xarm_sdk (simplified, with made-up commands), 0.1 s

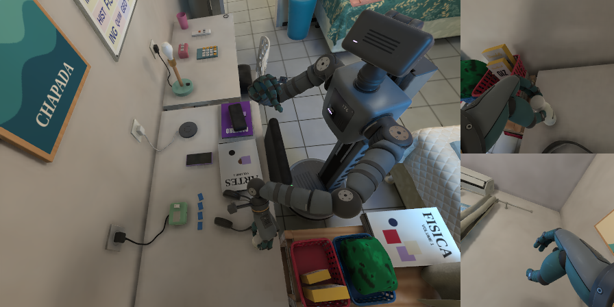R 380 23 1273, -3 99 15, 19 -14 97, 49, tips 15 15 124, 23 79 125, 6 78 125, -10 40 66, -21 39 60. L 546 303 894, 28 13 -95, 24 -97 -6, 26, tips 15 -26 124, 24 -68 125, 6 -65 125, -10 -43 56, -22 -42 51. Camera 578 407 1739, -4 -50 -87, -95 29 -12
right.set_servo_cartesian([379.5, 23.0, 1272.9, 81.3, -10.5, -176.9])
right.set_gripper_position(432)
right.move_thumb(15.2, 15.0, 124.2)
right.move_index(23.3, 79.1, 125.2)
right.move_middle(5.9, 78.5, 125.1)
right.move_ring(-10.0, 40.2, 66.2)
right.move_little(-20.9, 38.9, 59.8)
left.set_servo_cartesian([545.6, 303.2, 893.6, -176.3, -17.9, 12.9])
left.set_gripper_position(227)
left.move_thumb(14.9, -25.8, 124.2)
left.move_index(23.5, -67.8, 125.3)
left.move_middle(6.2, -65.1, 125.2)
left.move_ring(-10.0, -43.1, 56.1)
left.move_little(-22.1, -42.2, 50.8)

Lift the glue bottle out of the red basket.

right.set_servo_cartesian([379.8, 22.9, 1272.8, 81.3, -10.5, -176.9])
right.set_gripper_position(435)
right.move_thumb(15.3, 14.7, 124.2)
right.move_index(23.3, 79.3, 125.2)
right.move_middle(5.9, 78.6, 125.1)
right.move_ring(-10.1, 40.2, 66.8)
right.move_little(-20.5, 38.9, 59.8)
left.set_servo_cartesian([545.6, 303.1, 894.2, -176.3, -17.9, 12.9])
left.set_gripper_position(246)
left.move_thumb(14.9, -24.4, 124.2)
left.move_index(23.5, -69.7, 125.3)
left.move_middle(6.2, -67.0, 125.2)
left.move_ring(-10.2, -42.6, 55.8)
left.move_little(-21.8, -42.3, 50.8)
